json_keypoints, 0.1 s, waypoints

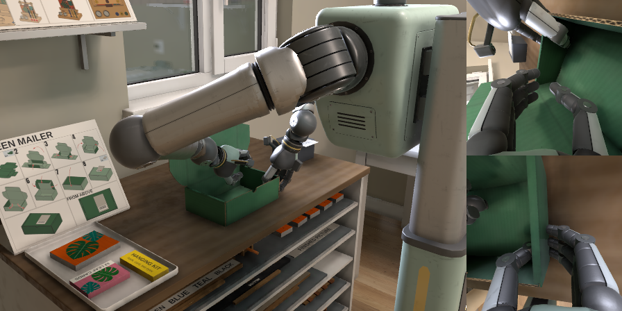R 441 -141 810, 38 16 -91, 1 -99 -17, 4, tips 0 -10 144, 23 11 145, 0 12 145, -23 13 146. L 501 -76 874, 16 -84 -51, -10 50 -86, 17, tips 0 18 145, 23 -16 147, 0 -16 147, -23 -17 147. Base. Camera -335 924 1382, 62 -71 -34, -76 -65 -1
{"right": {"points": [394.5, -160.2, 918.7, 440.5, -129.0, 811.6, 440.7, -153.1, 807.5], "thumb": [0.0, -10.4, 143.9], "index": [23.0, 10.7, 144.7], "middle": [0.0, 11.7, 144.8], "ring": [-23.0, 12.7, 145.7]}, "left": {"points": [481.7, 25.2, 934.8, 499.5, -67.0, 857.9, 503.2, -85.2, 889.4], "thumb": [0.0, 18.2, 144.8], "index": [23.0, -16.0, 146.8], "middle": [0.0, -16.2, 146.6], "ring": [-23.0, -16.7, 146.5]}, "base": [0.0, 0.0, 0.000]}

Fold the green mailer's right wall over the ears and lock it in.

{"right": {"points": [394.5, -160.0, 919.2, 441.0, -131.6, 811.9, 440.9, -151.3, 808.5], "thumb": [0.0, 2.8, 137.9], "index": [23.0, 0.7, 139.9], "middle": [0.0, 2.7, 140.8], "ring": [-23.0, 2.6, 141.6]}, "left": {"points": [483.1, -20.5, 922.1, 499.1, -112.9, 845.0, 502.7, -131.4, 877.0], "thumb": [0.0, 18.7, 145.2], "index": [23.0, -16.3, 146.9], "middle": [0.0, -16.5, 146.7], "ring": [-23.0, -17.0, 146.6]}, "base": [-0.1, 0.1, 0.000]}
